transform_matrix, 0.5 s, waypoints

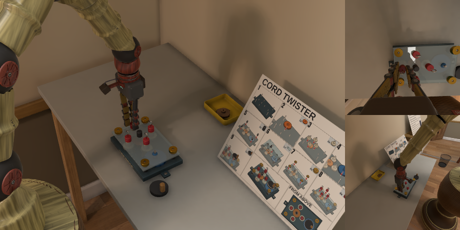R 487 307 74, 1 0 -100, 5 -100 0, 19. Base. Camera 42 -740 1034, 38 67 -64, 87 -50 -1
matrix: 0.999 0.047 0.008 0.487 0.047 -0.999 0.005 0.307 0.009 -0.004 -1.000 0.074; gripper: 0.019
base: 0.000 0.000 0.000

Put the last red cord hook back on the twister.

matrix: 0.999 0.042 0.008 0.486 0.042 -0.999 0.007 0.306 0.008 -0.007 -1.000 0.060; gripper: 0.000
